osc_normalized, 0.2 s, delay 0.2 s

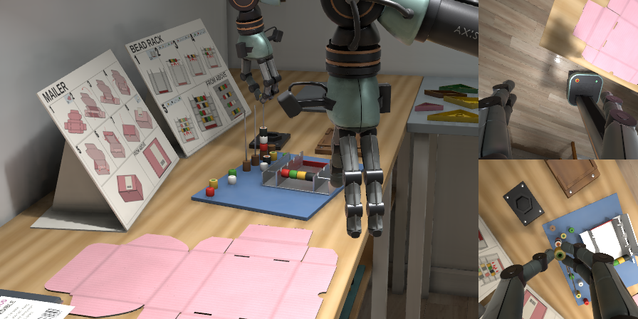R 400 -538 164, -16 -8 -98, -60 80 3, 8, tips 0 -13 145, 12 12 146, -12 12 146. L 396 363 262, 0 0 -100, 0 -100 0, 126, tips 0 75 145, 12 -74 147, -12 -74 147. Base. Camera 586 1206 599, -7 -95 -32, -100 8 -2

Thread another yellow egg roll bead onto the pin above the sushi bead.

[0.002, -0.002, -0.150, 0.000, 0.000, 0.000, 0.90, 0.000, -0.029, 0.012, 0.000, 0.019, 0.003, 0.000, 0.025, 0.007, 0.000, 0.000, 0.000, 0.000, 0.000, 0.000, -1.00, 0.000, 0.000, 0.000, 0.000, 0.000, 0.000, 0.000, 0.000, 0.000, 0.000, 0.000, 0.000]
